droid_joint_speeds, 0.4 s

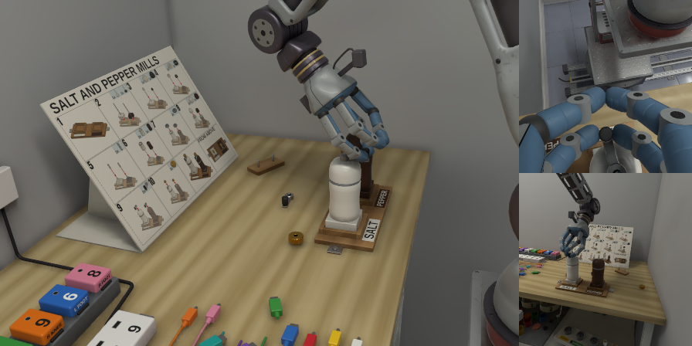R joints 27 22 111 -11 88 -103, 568 -197 1023, -66 13 -74, 18 98 1, 0, tips 19 -6 146, 18 7 146, -18 13 147, -18 -13 147. Torso joints 381. Base. Camera 435 616 1376, 34 -83 -44, -93 -36 -6

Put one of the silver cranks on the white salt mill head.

[0.00, 0.00, 0.00, 0.00, 0.00, 0.00, 0.82, 0.000, -0.030, 0.003, 0.000, 0.028, 0.003, 0.000, 0.027, 0.003, 0.000, -0.027, 0.003, 0.000, 0.000, 0.000, 0.000]
